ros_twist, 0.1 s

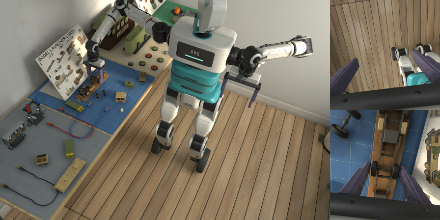R 208 -597 814, 0 0 -100, 0 -100 0, 68. L 339 281 1184, 0 0 -100, 0 -100 0, 128. Base. Camera 1437 310 2191, -64 -22 -74, -41 91 9

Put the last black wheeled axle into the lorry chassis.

right_twist: {linear: {x: -0.001, y: 0.000, z: 0.029}, angular: {x: 0.00, y: 0.00, z: 0.00}}
right_gripper: {position: 0.068}
left_twist: {linear: {x: 0.000, y: 0.000, z: 0.000}, angular: {x: 0.00, y: 0.00, z: 0.00}}
left_gripper: {position: 0.128}
cmd_vel: {linear: {x: 0.000, y: 0.000}, angular: {z: 0.00}}
